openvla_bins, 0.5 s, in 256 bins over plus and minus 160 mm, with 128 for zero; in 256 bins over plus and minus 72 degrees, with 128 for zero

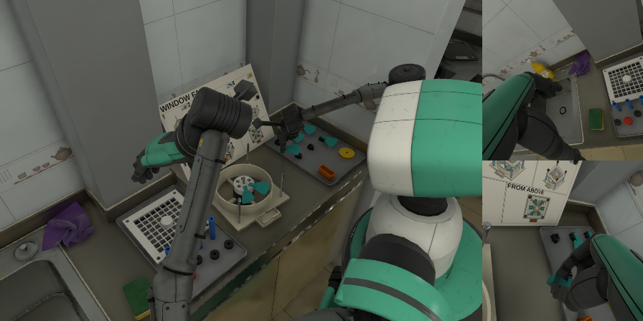R 142 -45 1256, 4 73 68, 3 -68 73, 2, tips 15 34 124, 16 58 125, 6 45 63, -10 43 56, -22 42 51. L -110 37 648, -1 73 69, 87 34 -36, 96, tips 15 12 123, 21 -106 124, 4 -106 125, -13 -107 122, -28 -104 102. Base. Camera 1719, 1 -73 -69

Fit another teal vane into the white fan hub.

80 155 91 128 103 103 0 128 128 128 128 128 128 128 128 128 128 128 128 128 128 128 128 128 128 128 128 128 255 128 128 128 128 128 128 128 128 128 128 128 128 128 128 128 128 128 128
